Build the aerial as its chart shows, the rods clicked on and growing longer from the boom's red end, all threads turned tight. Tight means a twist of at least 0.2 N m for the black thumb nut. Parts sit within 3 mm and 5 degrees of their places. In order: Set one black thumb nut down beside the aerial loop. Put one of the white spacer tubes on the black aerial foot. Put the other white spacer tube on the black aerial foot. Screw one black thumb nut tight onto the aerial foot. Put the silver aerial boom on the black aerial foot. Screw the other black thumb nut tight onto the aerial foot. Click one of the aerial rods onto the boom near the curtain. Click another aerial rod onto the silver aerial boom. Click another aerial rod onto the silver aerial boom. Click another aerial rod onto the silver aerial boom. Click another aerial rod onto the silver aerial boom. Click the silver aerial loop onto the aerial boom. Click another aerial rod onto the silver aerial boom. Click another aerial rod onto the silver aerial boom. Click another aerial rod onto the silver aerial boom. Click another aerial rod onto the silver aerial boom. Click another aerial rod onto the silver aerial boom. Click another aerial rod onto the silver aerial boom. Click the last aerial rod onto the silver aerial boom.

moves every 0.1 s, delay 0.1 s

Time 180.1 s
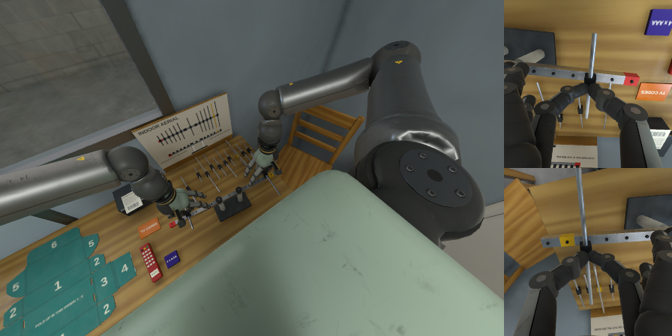C557 R514649342500600500414500450000t500492645i523582644m500507648r477577645e581549350 L440649300504600502413505450000t500509644i523422645m500493647r477422645e383552256

hold
hold
hold
hold
R498499499 L499499499
L498499498
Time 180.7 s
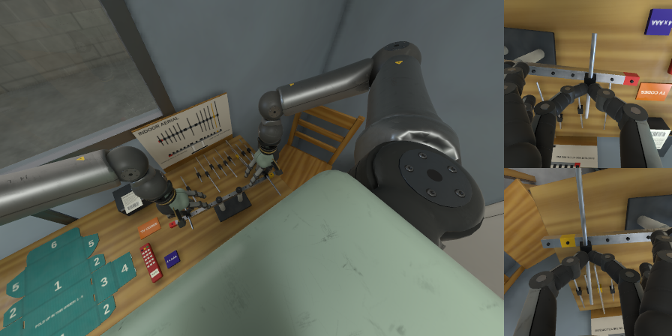C557 R514649342500600500414500450000t500492645i523582644m500507648r477577645e581549350 L440649300504600502413505450000t500509644i523422645m500493647r477422645e383552256

R498499498
R499499498
hold
L500501499
R502502497499500503500 L499505499500501500500
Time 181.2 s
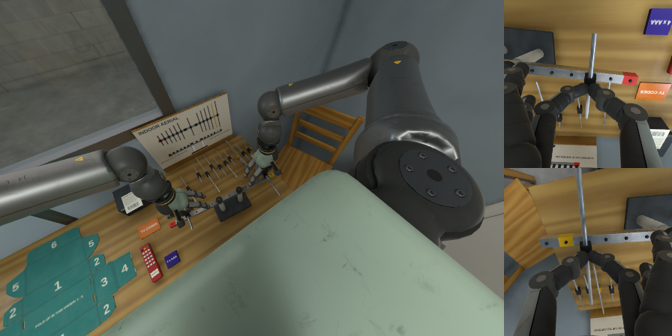C557 R514649342500600500414500450000t500492645i523582644m500507648r477577645e581549350 L439649300504600502413505450000t500509644i523422645m500493647r477422645e383551256

R504504496497500505500 L499509498
R504506497497500505500 L499507497500501500500
R502506498
R501505498500500502500 L499501499
R500504498500500501500 L499503499
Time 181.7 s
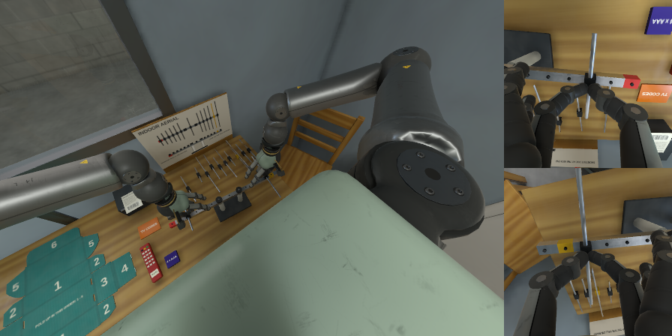C557 R515652341494600496414493450000t500492645i523582644m500507648r477577645e586551347 L439652299504600502413505452000t500509644i523422645m500493647r477422645e382553256

R500504498 L500504499
R500504499 L500504499
R500506499 L500506498
R500510499e494501503 L500510498
R500514499 L500514498
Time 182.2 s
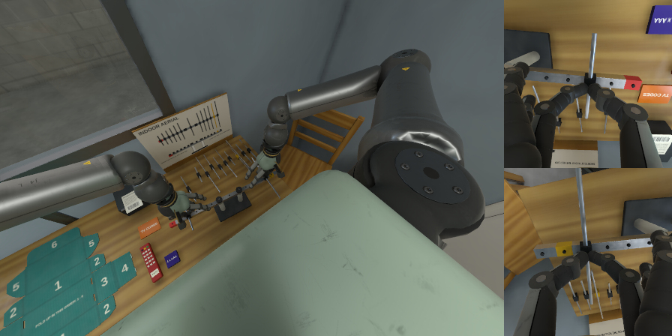C557 R515654342493600496414492450000t500492645i523582644m500507648r477577645e587552347 L439654300504600503413505452000t500509644i523422645m500493647r477422645e383555257

R500517500 L500517499499500499500
hold
R500517500 L501517499
hold
R501516500 L501516499
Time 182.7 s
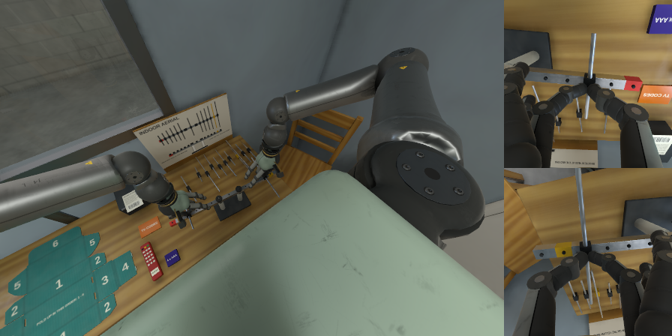C557 R514655344493600497414493450000t500491644i523582644m500507647r477577645e585551350 L438654302504600503413505452000t500508643i523422645m500492646r477422645e382555259

R501511500 L501511499
R501506500 L501506499
R500501500 L501501499
R500497499 L501498499
R500497499 L501497498
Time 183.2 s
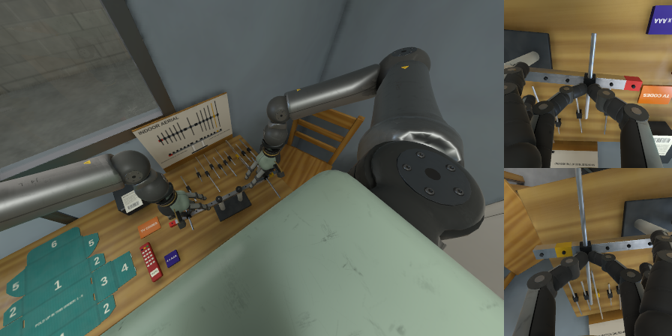C557 R515654342494600496414492450000t500491644i523582644m500507647r477577645e586551348 L439653300505600502413505452000t500508644i523422645m500492646r477422645e383555256

R500497499
hold
hold
R500498499t500518491i500499500m500470482r500501500 L500498499t500482491m500527484
Rt500511494i500505497m500479488r500507497 Lt500489494i500493497m500519489r500494497
R500497499t500498499i500513492m500498496r500514492 Lt500502499i500483491m500502497r500486493
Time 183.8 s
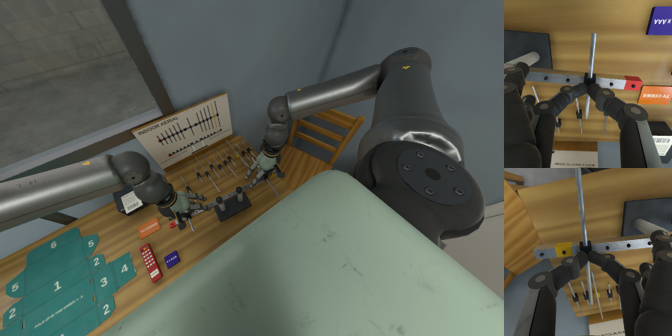C558 R515654341493600496414492450000t500491644i523581644m500507647r477578645e587551347 L439653299505600502413505452000t500508644i523422645m500492647r477422645e383555255

R500496499t500489500i500516490m500511499r500520487 L500496499t500512501i500481489m500490500r500481489
R500493499t500487501i500513491m500513500r500517488 L500493499t500513501i500485490m500487501r500487491e501492502
R499492499i500510492r500512491 L500492498i500491493m500488502r500490492e501492502
R491488501t500494501r500506495 L499487498t500505500i500494495r500493494
R481485503t500498500m500502500 L499482498m500498500
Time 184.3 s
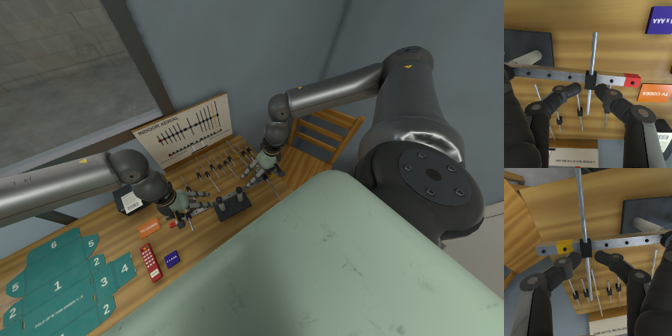C557 R515651342493600496414492450019t500481645i523598633m500518647r477600632e587550347 L439651300505600502413505452019t500519645i523401633m500482647r477403634e383552256

R466492507500499499500i500503497 L499476499e500478500
R455503511500498499500 L499475499e503472502
R450511512r500502498 L499484499e502482501
R450514512501498500500i500503497 Le500494500
R452515511501498500500
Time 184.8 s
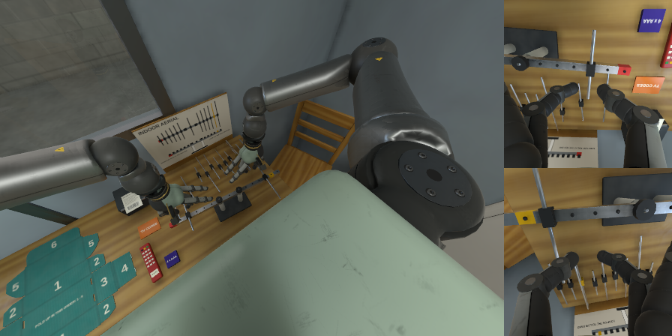C557 R496650347494600496415493448023t500479645i523600631m500519647r477601631e567549355 L439640300505600502413505452023t500521645i523398630m500480647r477398630e383542255

R452514512501498500500
R452514512501498500500e447507502
R452513512501498500500e446507499
R451514512501498500500e447510495
R451515512501498500500e447513491
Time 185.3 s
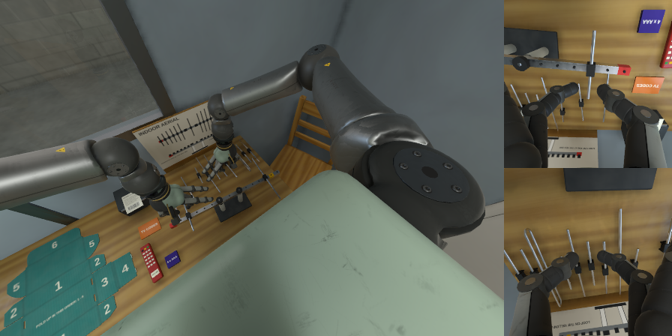C557 R470659354495600497417494445023t500479645i523600631m500519647r477601631e539553357 L439641299505600502413505452023t500521645i523398630m500480647r477398630e383542255

R453514512501498500500e449511487
R456516510
R466515508501499500500
R476514506
R489508503501499501500
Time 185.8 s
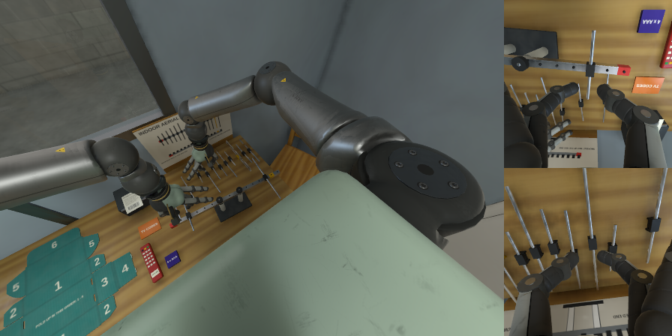C558 R446668360497600497418495443023t500479645i523600631m500519647r477601631e514560350 L439641299505600502413505452023t500521645i523398630m500480647r477398630e383542255

R497502500
hold
hold
hold
hold
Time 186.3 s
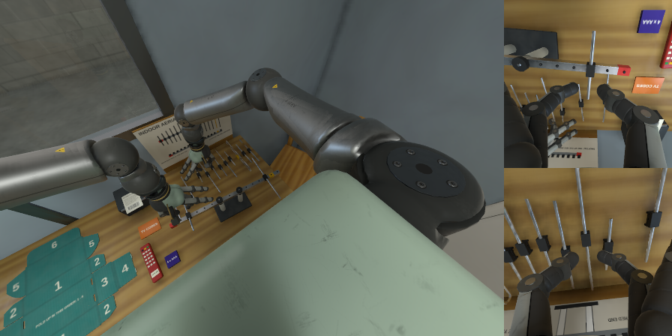C558 R443670361496600497419495442023t500479645i523600631m500519647r477601631e510562348 L439641299505600502413505452023t500521645i523398630m500480647r477398630e383542255

R501512499500499500500
R501525498500497500500
R501526498
R501519499500499500500
R500509499
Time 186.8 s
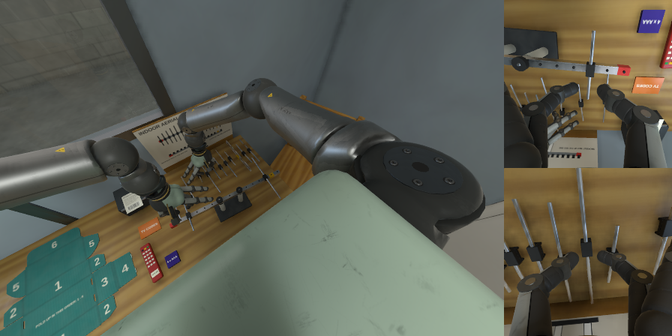C558 R443679361496600497420495440023t500479645i523600631m500519647r477601631e508567346 L439641299505600502413505452023t500521645i523398630m500480647r477398630e383542255

R501502499
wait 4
R501499499
hold
hold
Rt500504500i500502498m500496500r500502498
Rt500505500m500495500
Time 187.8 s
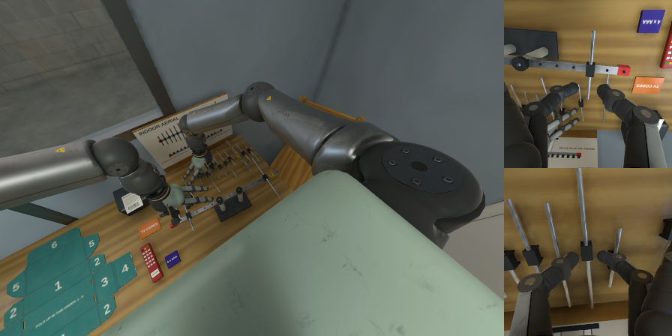C558 R443681361496600497421495440022t500479645i523600631m500519647r477601631e507569346 L439641299505600502413505452023t500521645i523398630m500480647r477398630e383542255

Rt500505500m500495500
Rt500505500i500503497m500495500
Rt500505500m500495500
Rt500505500m500495500
Rt500505500m500495500
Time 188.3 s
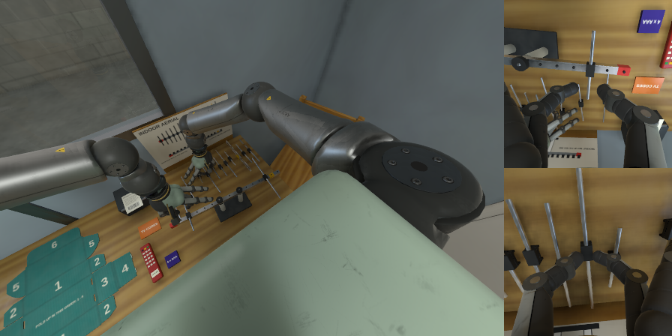C558 R443681361496600497421495440008t500486645i523599632m500512647r477600632e507569346 L439641299505600502413505452023t500521645i523398630m500480647r477398630e383542255

Rt500505500m500495500
Rt500505500m500494500
Rt500503500m500497499
Rt500507497i500502498m500488494r500501499
Rt500513493i500499501m500478488r500498501
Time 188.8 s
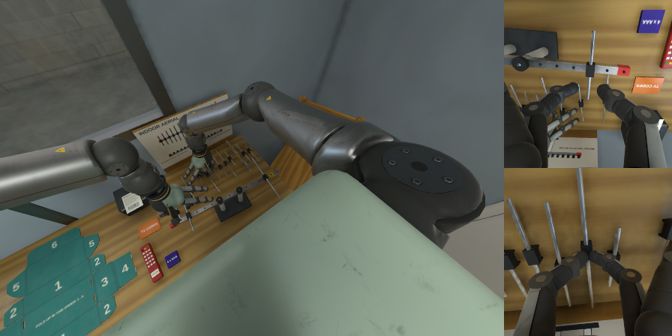C557 R443681361496600497421495439000t500491645i523599632m500508648r477600632e507569346 L439641299505600502413505452023t500521645i523398630m500480647r477398630e383542256

Rt500517490i500496503m500472483r500495504
Ri500495504r500494504
Ri500494504r500496503
Ri500494504r500498502
R502496498i500495503
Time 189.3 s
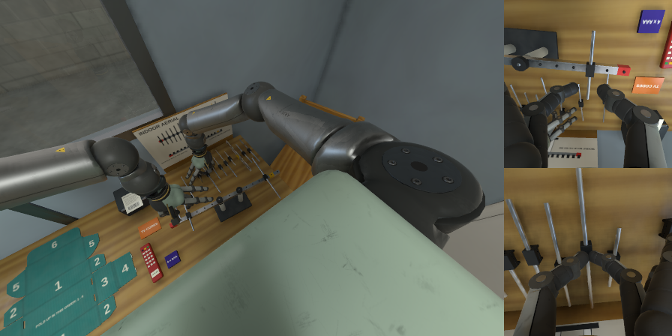C557 R443681361496600497421495439000t500492645i523593637m500508647r477590639e507569346 L439641299505600502413505452023t500521645i523398630m500480647r477398630e383542256

R502488497i500494504r500499500
R501477495i500494504
R501467491i500495503r500497502
R501461487i500498501r500495503e507476508
R501455484e506472508
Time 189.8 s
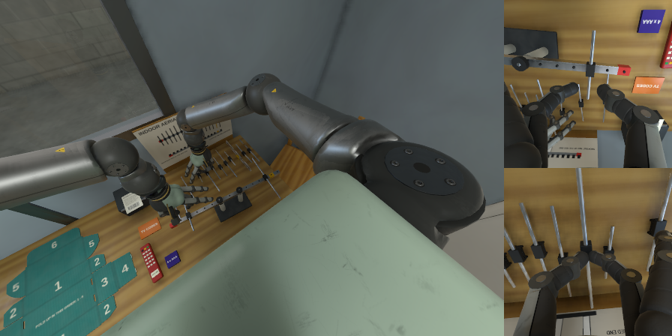C558 R444672359496600497421495439000t500492645i523585642m500508647r477588640e511564348 L439641299505600502413505452023t500521645i523398630m500480647r477398630e383542255

R502453483i500499500r500498501
R502453483i500498501r500498501
R502462485
R502473488i500497501r500498501
R501485491
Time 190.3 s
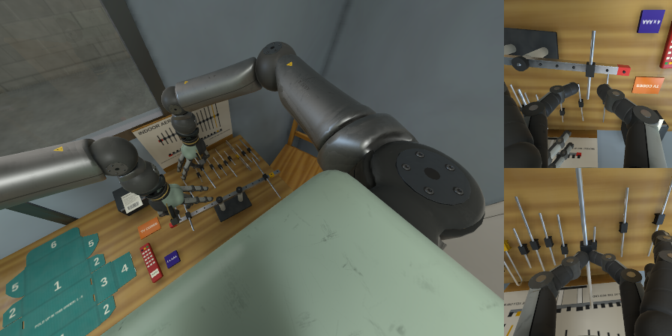C557 R444648351496600497421495439000t500492645i523583643m500508647r477583643e516549352 L439640299505600502413505452023t500521645i523398630m500480647r477398630e383542255

R500493496
Ri500497501r500498500
hold
Rr500498501
Rr500497501 B501499497
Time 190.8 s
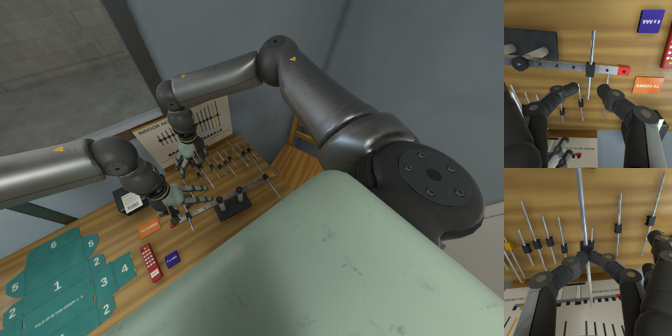C558 R444645349496600497421495440000t500492645i523578645m500508647r477580644e517547352 L439640299505600502413505452023t500521645i523398630m500480647r477398630e383542255

B505495487
B510489472
B515483456
B519478444
B522473435
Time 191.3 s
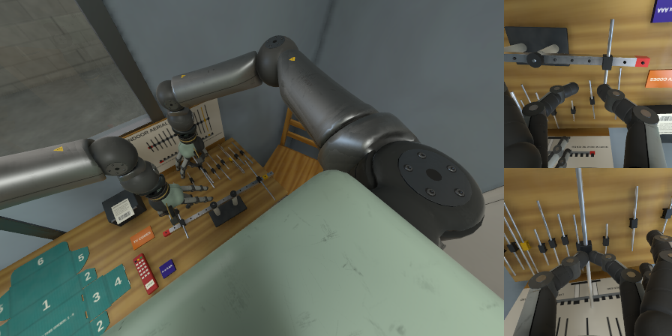C557 R445645350496600497421496439000t500492645i523578645m500508647r477577645e517547354 L439640300505600503413506452023t500521645i523398630m500480647r477398630e384542257

B524471430
B524471428
B523472429
B522473434
R501498497500500500500 B520476442
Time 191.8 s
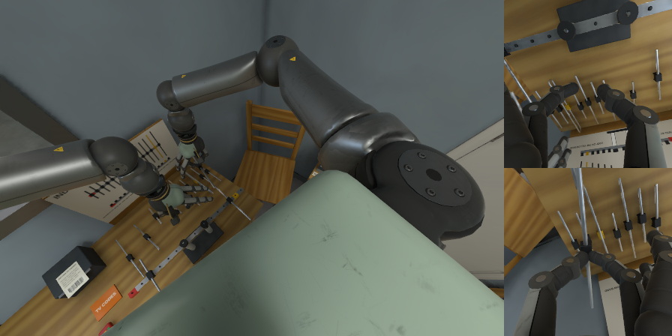C558 R445645348496600497421495439000t500492645i523578645m500508647r477577645e517547352 L439640299505600502413505451023t500521645i523398630m500480647r477398630e383542255

B516482453
B511487466
B506493481
hold
hold
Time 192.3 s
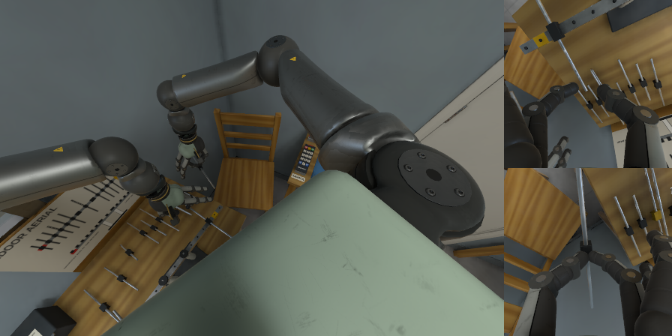C558 R444645348496600496421494440000t500492645i523577645m500508647r477577645e516547351 L439640298504600502413505452023t500521645i523398630m500480647r477398630e382542254

hold
hold
hold
hold
hold
